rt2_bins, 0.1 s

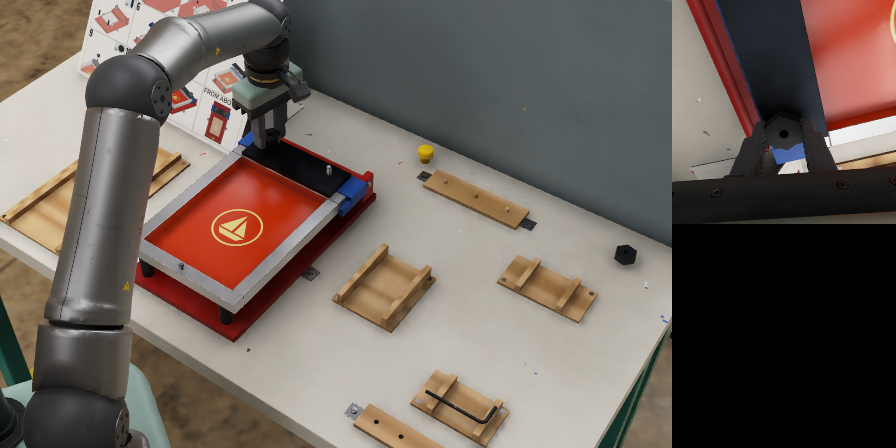R 450 500 106, -1 2 -100, -94 -35 0, 32. Base. Camera 78 -660 1121, 27 65 -71, 92 -39 0

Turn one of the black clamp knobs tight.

0 128 128 128 127 128 85 255 128 128 128
